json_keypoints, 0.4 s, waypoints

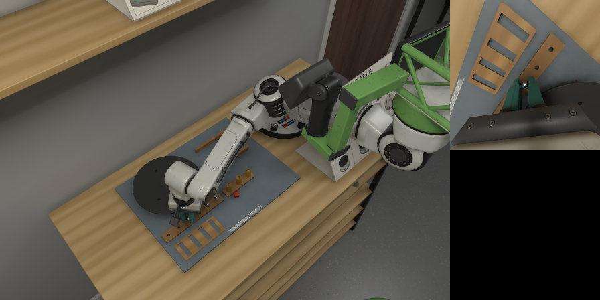R 643 456 34, 0 0 -100, 58 82 0, 17. Base. Camera 53 665 1120, 55 -32 -77, -52 -85 -1
{"arm": {"points": [642.3, 456.3, 154.0, 631.9, 441.0, 33.9, 653.4, 471.6, 34.0]}, "base": [0.0, 0.0, 0.000]}

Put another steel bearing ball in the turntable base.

{"arm": {"points": [644.2, 450.6, 172.5, 638.2, 442.4, 52.6, 649.9, 458.6, 52.5]}, "base": [-0.1, -0.2, 0.000]}
